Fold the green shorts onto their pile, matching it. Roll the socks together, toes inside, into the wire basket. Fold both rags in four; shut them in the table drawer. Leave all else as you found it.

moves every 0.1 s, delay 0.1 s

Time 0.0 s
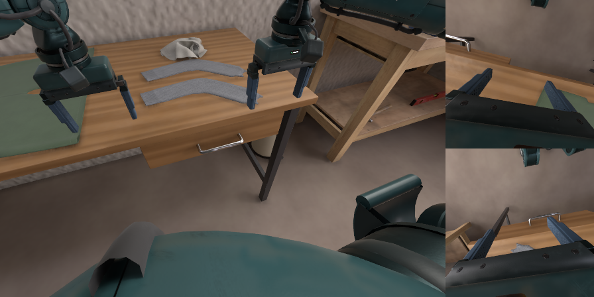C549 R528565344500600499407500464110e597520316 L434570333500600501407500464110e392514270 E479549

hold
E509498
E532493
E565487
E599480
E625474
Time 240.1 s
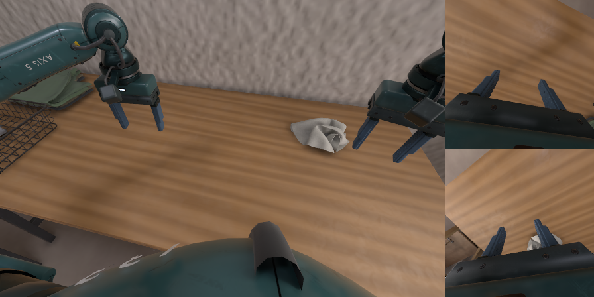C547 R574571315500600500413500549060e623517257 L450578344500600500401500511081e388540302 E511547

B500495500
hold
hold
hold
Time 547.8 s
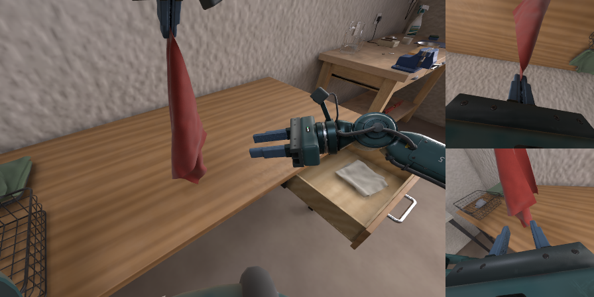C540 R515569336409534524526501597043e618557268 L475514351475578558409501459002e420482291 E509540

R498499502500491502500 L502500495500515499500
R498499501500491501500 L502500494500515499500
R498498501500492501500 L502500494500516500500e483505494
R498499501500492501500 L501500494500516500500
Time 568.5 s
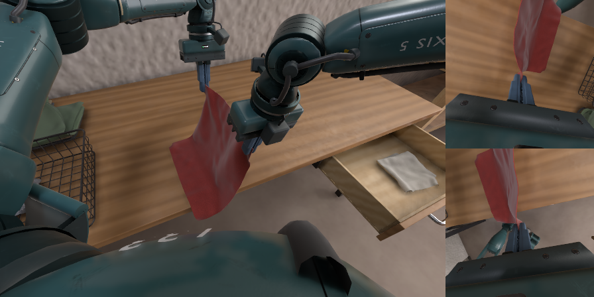C549 R512578318485598515592508539002e585500278 L487578377501598479408492461002e437518331 E520549

R518516508502501497500 L518517508501500497500
R519517508502501497500 L518517508501499497500
R518517508501500497500 L518517508501499497500
R518517508501500497500 L518517508502500497500
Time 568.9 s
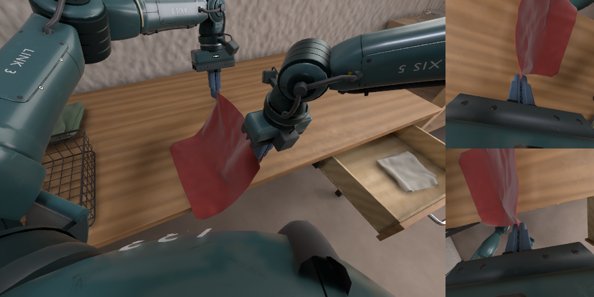C549 R520585321489598517592504539002e588502278 L495585380505598480408496460002e445522332 E520549

R515513507 L515514507
R510510504501500498500 L510510505501500498500
R505505502 L506505502
hold
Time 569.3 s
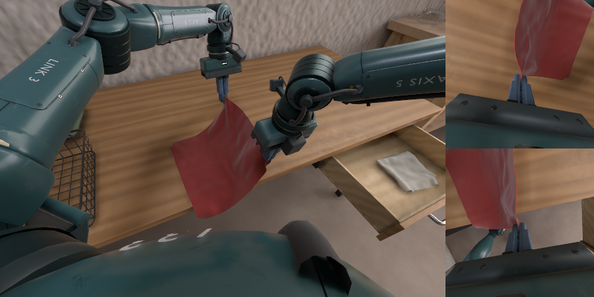C548 R525590324492598518592500540002e589505278 L500590383508598482408500460002e451526333 E520549

hold
hold
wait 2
R496499498 L494499498501500499500
R491498495501500498500 L489498496501500498500
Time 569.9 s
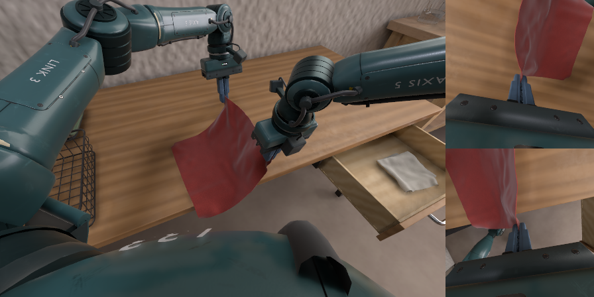C548 R525590324492598518592500540002e589505278 L500590383508598482408500460002e451527333 E520549

R485497491502500496500 L481497493501499497500
R480497489502500496500 L478497491501499496500
R478498488502500496500 L475497489502499495500
R478499488502499495500e472488505 L475498489502499495500
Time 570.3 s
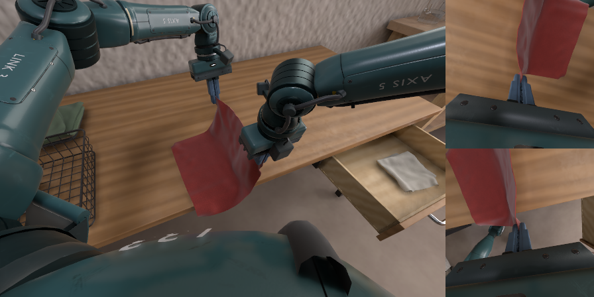C548 R519589320496598520592495540002e584503280 L492589380513598484409505460002e439524332 E520549

R478501488502499495500 L475501488502499495500
R478503488502500495500 L476504488501500495500
R478508489502500496500 L478508489501500496500
R479512490502499496500 L479511490502500496500
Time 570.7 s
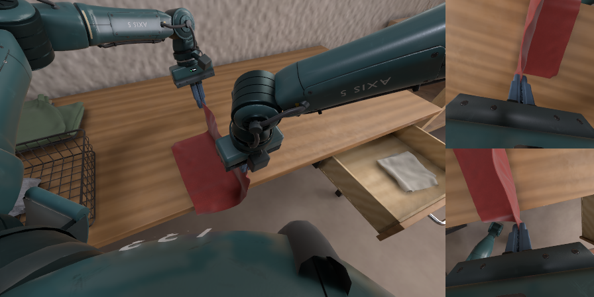C548 R509590315503597523591487540002e572499282 L482590375520597487409513459002e422523328 E520549

R481515491502499496500 L480515490502499496500e474503489
R482516491502500496500 L480517490501499496500
R482517492502500496500 L482517491501500496500
R483519492502500496500e475514508 L482519492502500496500
